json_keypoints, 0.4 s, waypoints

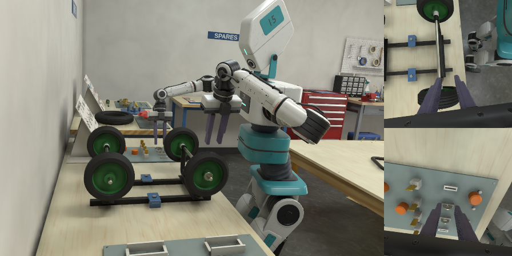R 510 -291 49, -6 30 -95, -98 -20 0, 34. L 318 329 240, 5 -30 -95, -96 -27 3, 34. Base. Camera 494 1461 533, -8 -97 -22, -99 7 8
{"right": {"points": [517.2, -327.3, 162.8, 536.4, -285.6, 48.7, 483.7, -296.5, 48.5]}, "left": {"points": [311.6, 364.1, 354.6, 292.2, 321.2, 240.9, 344.0, 336.0, 239.3]}, "base": [0.0, 0.0, 0.000]}

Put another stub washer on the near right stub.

{"right": {"points": [517.0, -327.2, 163.5, 536.5, -285.5, 49.5, 483.7, -296.4, 49.2]}, "left": {"points": [309.5, 351.0, 349.0, 288.7, 307.5, 235.9, 340.5, 322.4, 233.5]}, "base": [-0.1, -0.2, 0.000]}
